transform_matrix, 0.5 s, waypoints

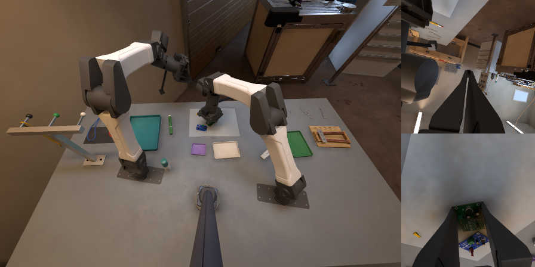R 402 15 15, -10 7 -99, -61 -79 1, 36. L 485 154 173, 32 -80 -52, 91 41 -8, 4. Camera -91 11 631, 53 8 -84, 15 -99 0
right matrix: 0.783 -0.613 -0.103 0.402 -0.609 -0.790 0.073 0.015 -0.126 0.005 -0.992 0.015; gripper: 0.036
left matrix: -0.276 0.907 0.318 0.485 0.443 0.414 -0.795 0.154 -0.853 -0.079 -0.516 0.173; gripper: 0.004

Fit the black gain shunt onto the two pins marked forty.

right matrix: 0.784 -0.618 -0.049 0.400 -0.618 -0.786 0.032 0.016 -0.058 0.005 -0.998 0.014; gripper: 0.043
left matrix: -0.277 0.906 0.319 0.485 0.443 0.415 -0.795 0.154 -0.853 -0.079 -0.517 0.173; gripper: 0.000
